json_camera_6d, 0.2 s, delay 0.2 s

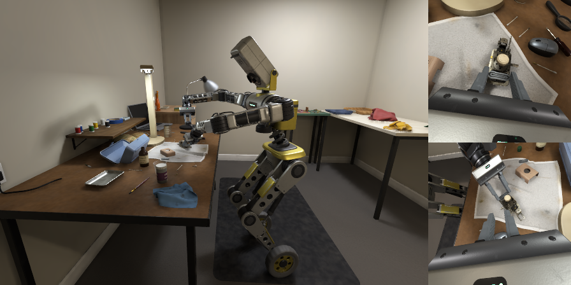R -185 -146 1460, 13 86 -49, -98 5 -17, 22. L -176 8 1363, -46 46 76, 80 -17 58, 45. Base. Camera 424, 0 -96 -28
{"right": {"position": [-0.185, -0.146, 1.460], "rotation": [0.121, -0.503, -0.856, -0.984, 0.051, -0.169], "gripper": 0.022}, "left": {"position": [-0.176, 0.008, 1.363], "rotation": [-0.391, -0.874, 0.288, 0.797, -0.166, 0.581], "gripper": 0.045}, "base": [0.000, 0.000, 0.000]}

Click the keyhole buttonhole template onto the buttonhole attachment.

{"right": {"position": [-0.185, -0.146, 1.460], "rotation": [0.121, -0.503, -0.856, -0.984, 0.051, -0.169], "gripper": 0.022}, "left": {"position": [-0.176, 0.014, 1.366], "rotation": [-0.391, -0.874, 0.288, 0.797, -0.165, 0.581], "gripper": 0.035}, "base": [0.000, 0.000, 0.000]}
